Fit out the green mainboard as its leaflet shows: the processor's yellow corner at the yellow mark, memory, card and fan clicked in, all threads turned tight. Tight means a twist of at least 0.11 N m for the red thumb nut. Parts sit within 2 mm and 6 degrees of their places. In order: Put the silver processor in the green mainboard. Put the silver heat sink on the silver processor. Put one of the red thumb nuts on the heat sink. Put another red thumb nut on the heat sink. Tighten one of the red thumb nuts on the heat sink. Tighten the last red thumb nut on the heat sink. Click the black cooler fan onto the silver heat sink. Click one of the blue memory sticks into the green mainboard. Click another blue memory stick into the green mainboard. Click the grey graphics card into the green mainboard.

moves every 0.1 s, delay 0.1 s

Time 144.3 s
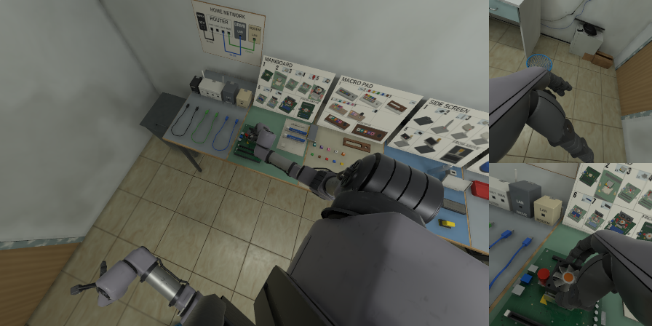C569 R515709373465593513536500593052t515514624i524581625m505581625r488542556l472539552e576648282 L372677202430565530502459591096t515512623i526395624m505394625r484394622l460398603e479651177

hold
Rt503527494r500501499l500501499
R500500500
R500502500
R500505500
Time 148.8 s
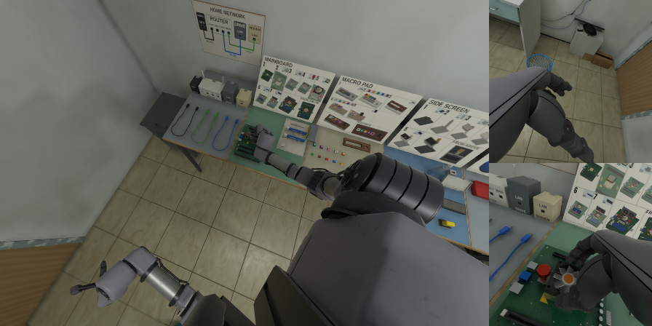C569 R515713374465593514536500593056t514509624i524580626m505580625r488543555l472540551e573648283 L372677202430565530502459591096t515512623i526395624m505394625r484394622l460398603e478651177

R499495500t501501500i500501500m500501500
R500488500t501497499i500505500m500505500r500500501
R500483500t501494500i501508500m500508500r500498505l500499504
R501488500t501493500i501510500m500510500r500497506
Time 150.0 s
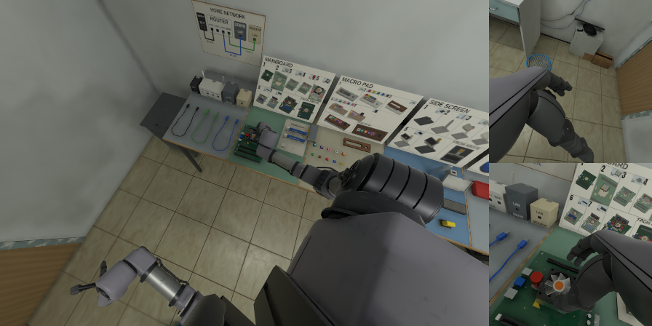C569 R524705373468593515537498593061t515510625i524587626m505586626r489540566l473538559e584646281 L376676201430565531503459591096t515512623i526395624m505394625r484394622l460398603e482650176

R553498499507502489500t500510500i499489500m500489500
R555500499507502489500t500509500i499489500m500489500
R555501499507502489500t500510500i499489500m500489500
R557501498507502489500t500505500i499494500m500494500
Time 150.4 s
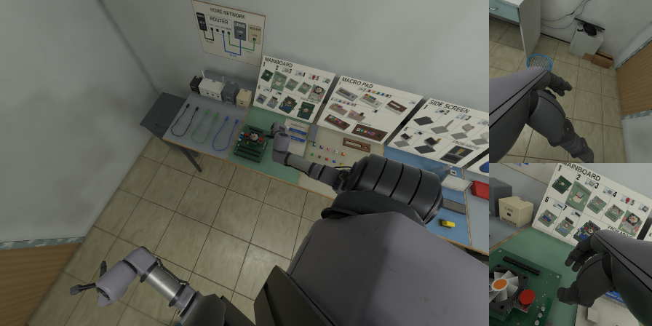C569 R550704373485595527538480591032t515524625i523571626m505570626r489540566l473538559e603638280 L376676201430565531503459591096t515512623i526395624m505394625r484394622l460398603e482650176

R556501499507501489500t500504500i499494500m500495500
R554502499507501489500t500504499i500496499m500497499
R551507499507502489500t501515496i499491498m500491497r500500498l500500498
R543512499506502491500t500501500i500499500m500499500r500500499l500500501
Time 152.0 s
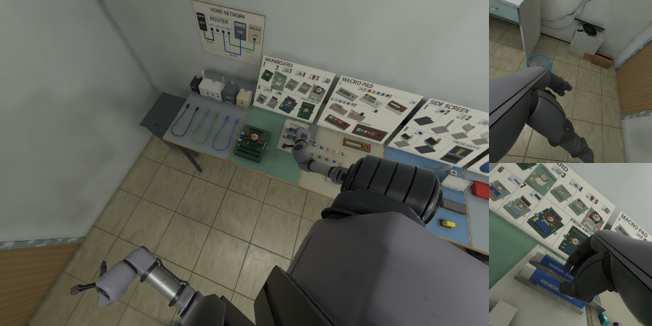C569 R583716374511590542533457584018t515531625i522564625m505563625r489540566l473538559e608635279 L376676201430565531503459591096t515512623i526395624m505394625r484394622l460398603e482650176

R499513501
R500508500
hold
R500500500
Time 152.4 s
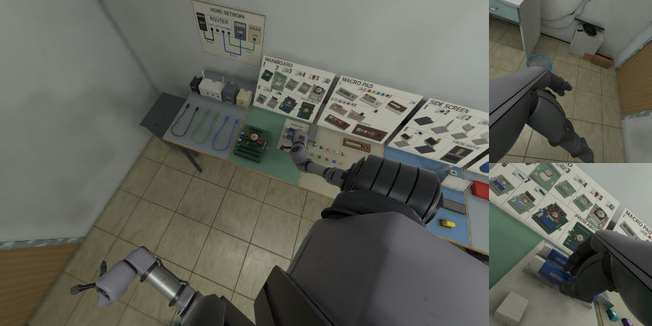C569 R583720374511590542533457584018t515531625i522564625m505563625r489540566l473538559e603638279 L376676201430565531503459591096t515512623i526395624m505394625r484394622l460398603e482650176

hold
Rt500503500i500498500m500499500
Rt500506500i499495500m500496500
Ri499495500
Rt500506500i499494500m500495500
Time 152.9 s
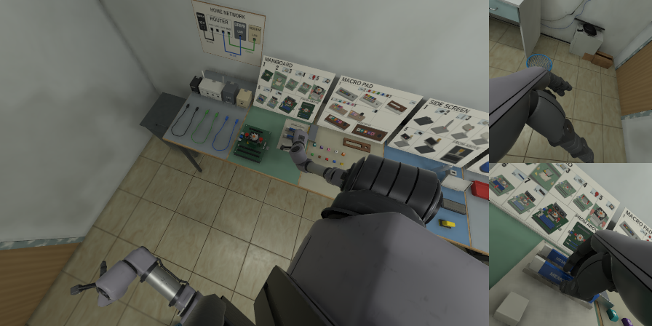C569 R583720374511590542533457584012t515534625i522560626m505561625r489540566l473538559e603638279 L376676201430565531503459591096t515512623i526395624m505394625r484394622l460398603e482650176

Rt500505500i499494500m500495500
Rt500502499i500497499m500495500
Rt500503499i500497499m500499500
Rt502522492i499489496m500492496r500500499l500500499
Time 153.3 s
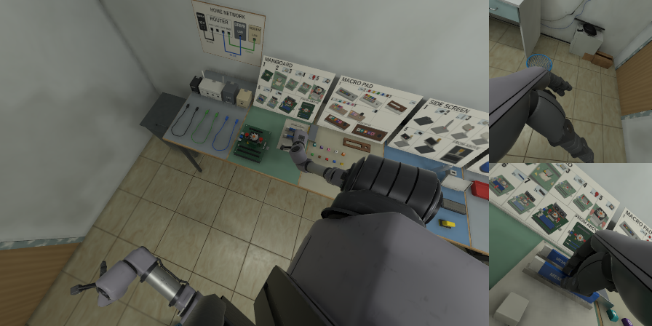C569 R583720374511590542533457584006t515536625i521557626m505557626r489540566l473538559e603638279 L376676201430565531503459591096t515512623i526395624m505394625r484394622l460398603e482650176

Rt505539480i498481492m500485491r500500497l500500497
Rt508548468i498474486m500478486
R501498501500499500500t508546469r500500497l500500497
R501490501i498472486m500477486r500500497l500500498
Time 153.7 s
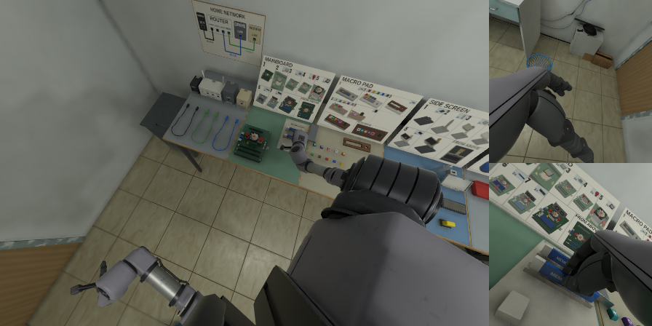C569 R578722375510590541533458584001t514541624i521556626m505556625r489540563l473538557e600639281 L372677202430565530502459591096t515512623i526395624m505394625r484394622l460398603e479652177

R500480501t509544470l500500498
R496474500500500500500r500500497l500500498
R491471498
R483464496499500500500i498473485r500501497l500501498
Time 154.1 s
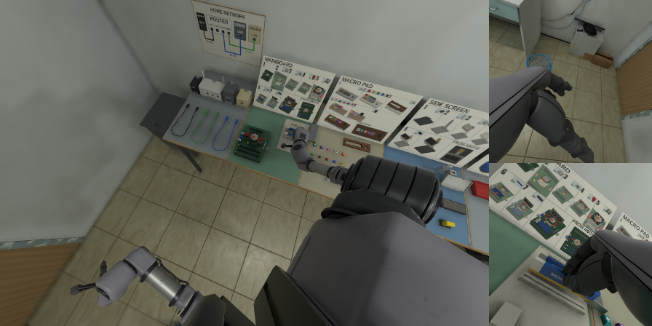C569 R581712374510591541533458585000t514541624i521556626m505556625r489540560l473538554e610634279 L376676201430565531503459591096t515512623i526395624m505394625r484394622l460398603e482650176

R475457494498500500500
R465460491497500501500
R455469488497500501500t510545470r500501499l500501499
R449484486497500501500
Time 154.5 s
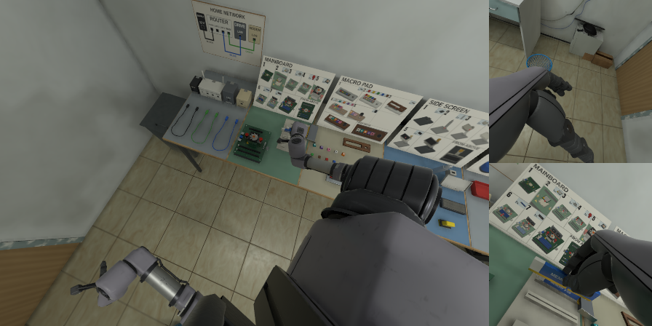C569 R569695371509592538533461586000t514540624i521555626m505556625r488541557l473539552e612632279 L376676201430565531503459591096t515512623i526395624m505394625r484394622l460398603e482650176

R444493485496500501500
R444499486496500502500r500501499l500501499
R443500486496500502500
R443501485496500502500
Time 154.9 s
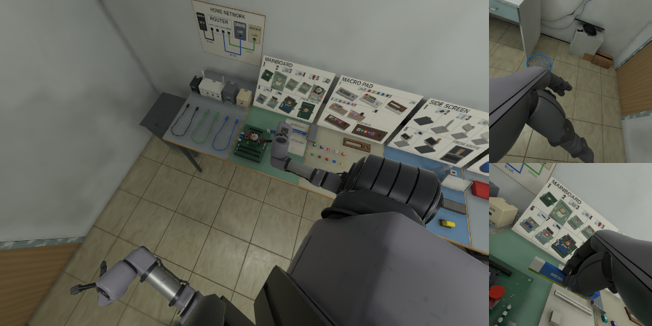C569 R541693366507594533534467588000t514540624i521555626m505556625r488542556l472540551e587647273 L372677202430565530502459591096t515512623i526395624m505394625r484394622l460398603e479651178

R444504485496500502500
R450516487497499501500
R455528488497499501500
R466533490
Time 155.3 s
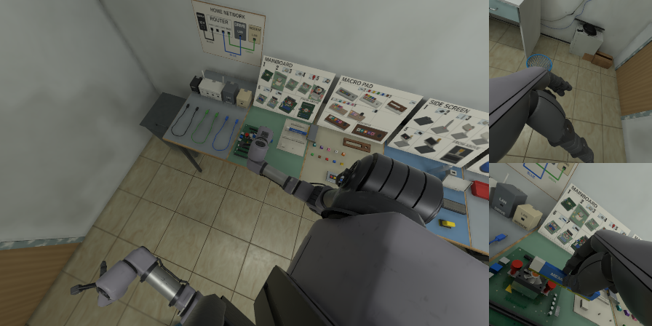C569 R522697358505596528534472590000t514540624i521555625m505556625r488543556l472540551e568651266 L376676201430564530502459591096t515512623i526395624m505394625r484394622l460398603e482650176

R476533493498500501500
R488527497
R495521499
R500511500
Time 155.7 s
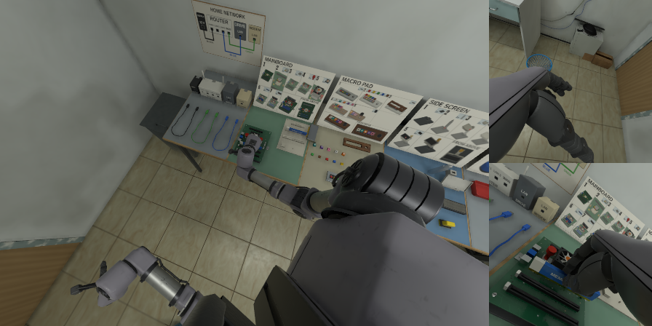C569 R513710356505597526534474590000t514540624i521555625m505556625r488543556l472540551e559651266 L376676201430565531502459591096t515512623i526395624m505394625r484394622l460398603e482650176

hold
hold
hold
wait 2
Rt511545470m500477485
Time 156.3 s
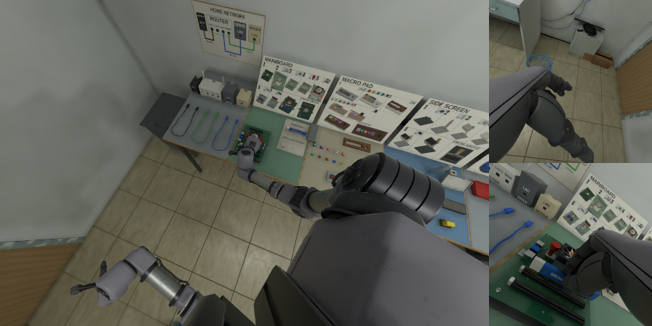C569 R513712356504597526534475590000t514540624i521555625m505556625r488543556l472540551e559651266 L376676201430565531503459591096t515512623i526395624m505394625r484394622l460398603e482650176

hold
hold
R500501500501501501500
R500503500502503503500m500480487
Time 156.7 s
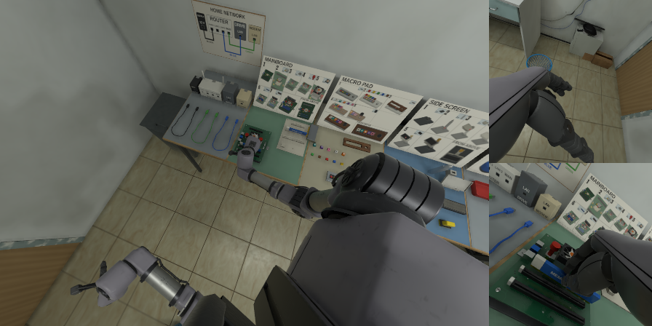C569 R513712356504597526534475590000t516540624i521555625m505554624r488543556l472540551e559651266 L376676201430565531503459591096t515512623i526395624m505394625r484394622l460398603e482650176

R500505500502504503500
R500506500501503502500
R499505500
R500505500
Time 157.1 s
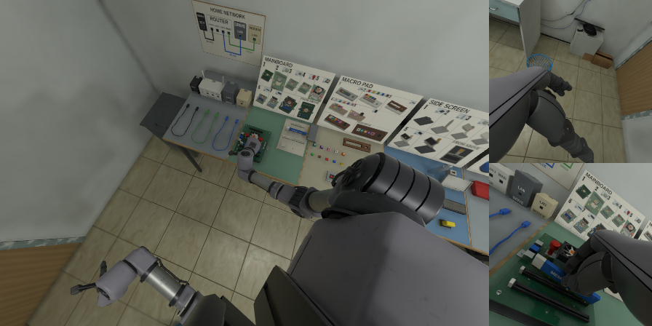C569 R513713356502596528539474588000t516540624i521555625m505554624r488543556l472540551e559651266 L376676201430565531503459591096t515512623i526395624m505394625r484394622l460398603e482650176

R500504500
hold
R500502500500500501500
R500500500500500500500
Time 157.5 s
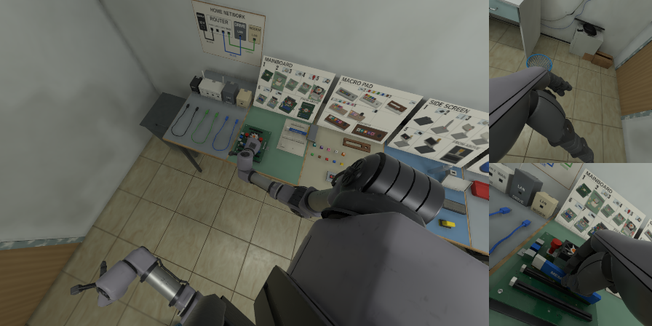C569 R513715356502596528539474588000t516540624i521555625m505554624r488543556l472540551e558651266 L376676201430565531503459591096t515512623i526395624m505394625r484394622l460398603e482650176

hold
hold
hold
hold
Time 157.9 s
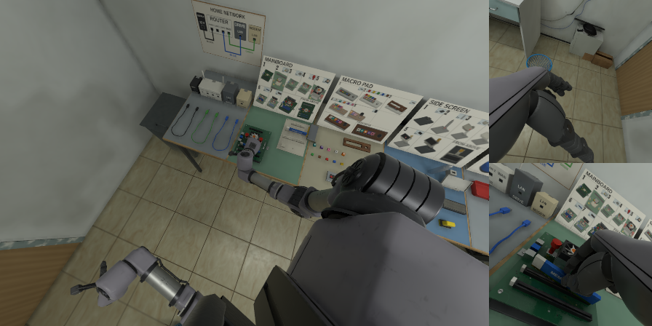C569 R513715356502596528539474588000t516540624i521555625m505554624r488543556l472540551e558651266 L376676201430565531503459591096t515512623i526395624m505394625r484394622l460398603e482650176

hold
R500495500499498499500
R500491500498496497500
R501493501499497497500
Rt508546469i498473485m500481488
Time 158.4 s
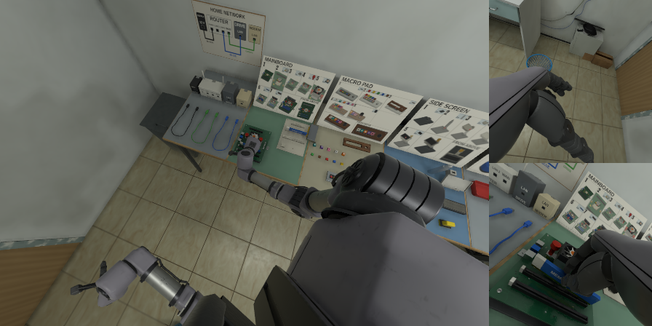C569 R513712356503596526536474590000t516540624i521555625m505554624r488543556l472540551e559651266 L376676201430565531503459591096t515512623i526395624m505394625r484394622l460398603e482650176

hold
hold
R500501500499498501500
R501501500498496503500
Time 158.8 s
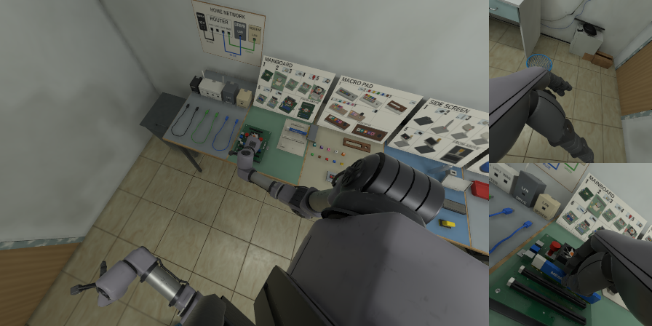C569 R513712356504596526535474590000t515540624i521555625m505554624r488543556l472540551e559651266 L376676201430565531503459591096t515512623i526395624m505394625r484394622l460398603e482650176

R502502500497494505500
R501502501497493505500
R500503501497495504500
R500504500498497502500
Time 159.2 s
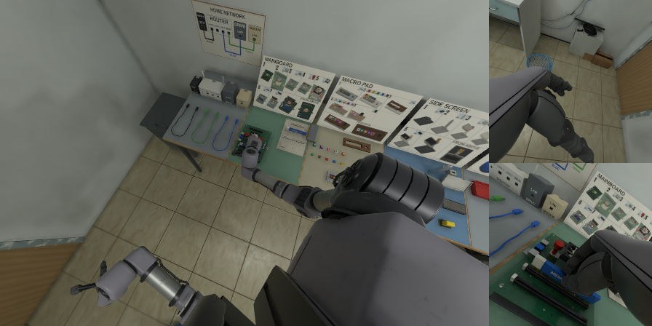C569 R513713356495597522528481594000t515540624i521555625m505554624r488543556l472540551e565651266 L376676201430565531503459591096t515512623i526395624m505394625r484394622l460398603e482650176

R500504500
R500504500500499501500
R500503500
hold
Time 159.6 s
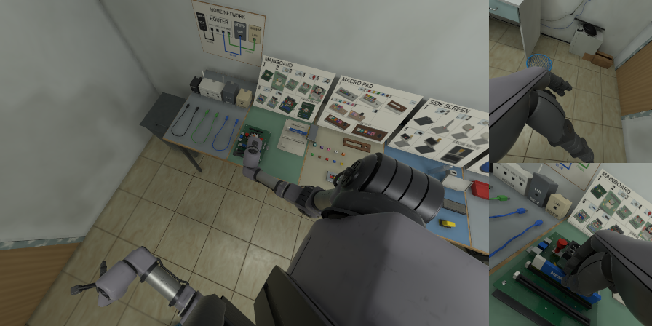C569 R513715356493597521526481595000t515540624i521555625m505554624r488543556l472540551e565651266 L376676201430565531503459591096t515512623i526395624m505394625r484394622l460398603e482650176

hold
R501503499
R501506498
R501508497i498472485m500481489
R502510497499501498500
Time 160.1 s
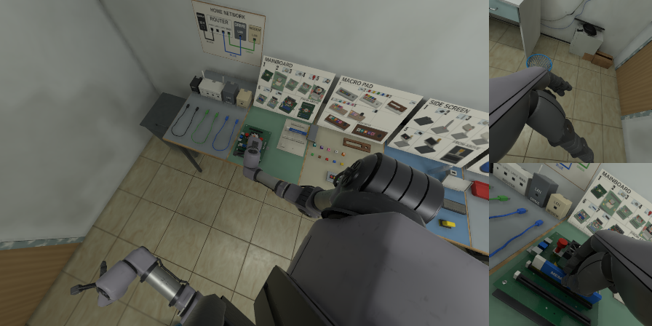C569 R513715356493597521527481595000t515540624i521555625m505554624r488543556l472540551e565651266 L376676201430565531503459591096t515512623i526395624m505394625r484394622l460398603e482650176

R502513496
R502515495498500497500t507546469i498474486m500480488
R502516495
R502517494
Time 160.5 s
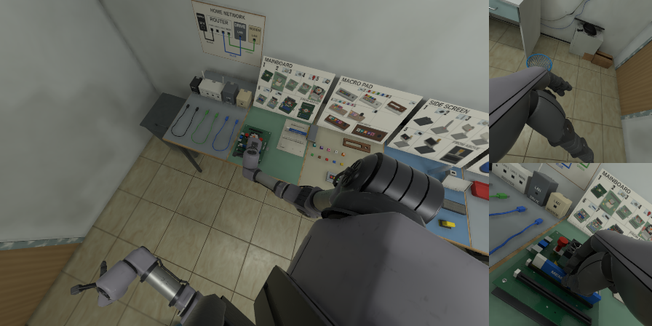C569 R513716356496598521526481595000t515540624i521556625m505555624r488543556l472540551e564651266 L376676202430564531503459591096t515512623i526395624m505394625r484394622l460398603e482650176

R503517494
R504517494
R504518493
R504519493
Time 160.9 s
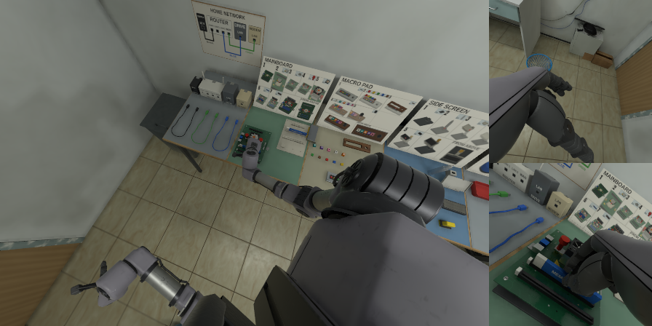C569 R512717356496598522526480594000t515541624i521556626m505555623r488543556l472540551e563651266 L376676202430564531503459591096t515512623i526395624m505394625r484394622l460398603e482650176

R504519493
R504519493
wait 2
R502505497499500500500
R503508497498500499500
